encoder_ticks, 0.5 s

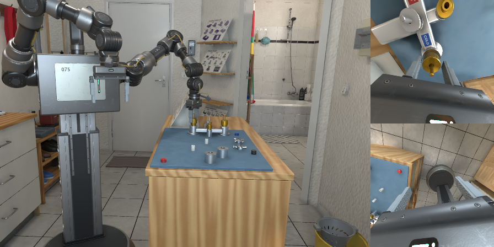R joints 141 -12 -121 91 -44 48 -161, 453 61 1144, 0 0 -100, 0 -100 0, 110. L joints 42 134 -86 127 -45 7 -61, 70 620 955, -1 -1 -100, 54 -84 0, 50. Torso joints 734. Base. Camera 1547 -173 1292, -87 44 -21, 44 90 3
3650,1916,667,3088,1550,2599,221,110,2522,3574,1066,3495,1536,2129,1358,50,734,0,0,2048

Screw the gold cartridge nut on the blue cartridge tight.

3650,1916,668,3088,1550,2599,221,110,2538,3571,1067,3494,1519,2126,2117,50,734,0,0,2048
